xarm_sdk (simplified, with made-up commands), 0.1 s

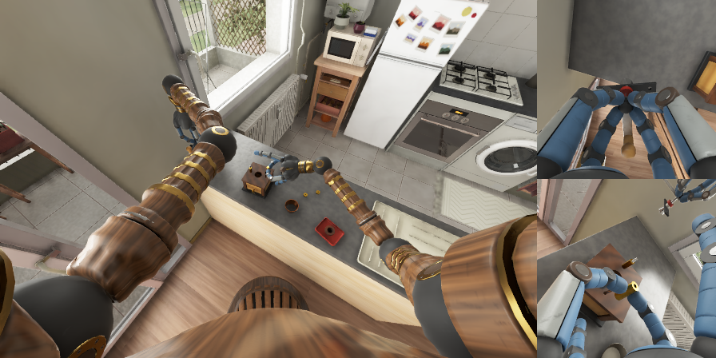R 691 -25 1094, 30 84 -45, 94 -34 0, 9, tips 0 -12 162, 121 0 174, -1 17 163, -121 0 175. L 852 343 1172, -1 0 -100, 50 -86 0, 17, tips 0 17 178, 17 0 178, 0 -20 179, -19 0 179. Base. Camera 111 -4 1865, 56 -2 -83, -4 -100 0
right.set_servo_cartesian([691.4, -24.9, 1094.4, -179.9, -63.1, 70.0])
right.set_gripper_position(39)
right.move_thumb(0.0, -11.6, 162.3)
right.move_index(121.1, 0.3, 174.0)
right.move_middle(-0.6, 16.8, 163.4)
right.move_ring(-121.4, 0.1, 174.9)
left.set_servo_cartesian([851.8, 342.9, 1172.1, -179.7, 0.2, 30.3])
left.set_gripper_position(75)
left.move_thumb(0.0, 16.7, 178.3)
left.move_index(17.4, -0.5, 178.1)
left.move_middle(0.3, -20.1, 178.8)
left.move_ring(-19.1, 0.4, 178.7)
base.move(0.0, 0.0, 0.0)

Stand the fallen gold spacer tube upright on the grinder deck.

right.set_servo_cartesian([697.0, -18.5, 1092.2, -180.1, -70.1, 64.9])
right.set_gripper_position(0)
right.move_thumb(0.0, -8.0, 159.5)
right.move_middle(-0.7, 12.0, 160.4)
right.move_ring(-121.3, 0.1, 174.9)
left.set_servo_cartesian([851.8, 342.9, 1173.1, -179.7, 0.2, 30.3])
left.set_gripper_position(7)
left.move_thumb(-2.0, 6.6, 172.1)
left.move_index(0.4, -4.5, 169.1)
left.move_middle(-4.6, 15.0, 152.8)
left.move_ring(10.9, -9.7, 158.6)
